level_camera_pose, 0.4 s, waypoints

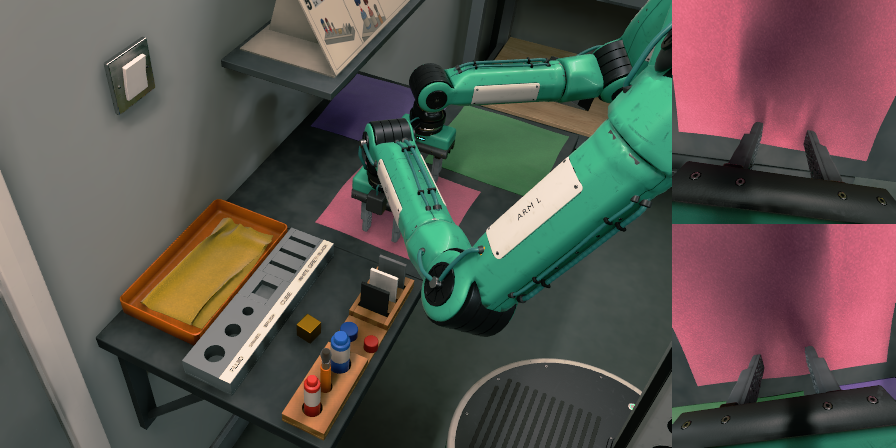R 194 933 1127, 1 100 1, -89 1 46, 50. L 105 930 957, 0 100 0, 88 0 -47, 50. Base. Camera 947, 1 69 72, 100 -2 0
R549733532501600501411501546050 L526733489500600500588500453050 B500500500

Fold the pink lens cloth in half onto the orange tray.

R547733533503600500411503546050 L525733490502600499588497453050
